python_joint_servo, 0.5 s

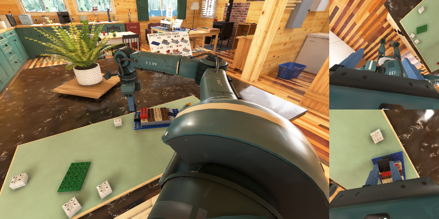R joints 94 78 -90 88 -89 93 -22, 432 -497 103, 0 1 -100, 52 -85 -1, 31. L joints 163 29 -114 81 -31 115 -128, 312 164 487, 0 0 -100, 0 -100 0, 110. Torso joints 432. Base. Head -64 35. Camera 68 -79 458, 36 -73 -57, -90 -44 0
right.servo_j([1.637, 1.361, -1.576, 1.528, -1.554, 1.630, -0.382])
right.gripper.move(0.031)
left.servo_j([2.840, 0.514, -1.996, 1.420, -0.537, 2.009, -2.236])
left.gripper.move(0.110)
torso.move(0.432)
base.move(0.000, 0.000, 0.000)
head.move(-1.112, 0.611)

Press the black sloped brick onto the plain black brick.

right.servo_j([1.614, 1.389, -1.581, 1.512, -1.565, 1.599, -0.469])
right.gripper.move(0.000)
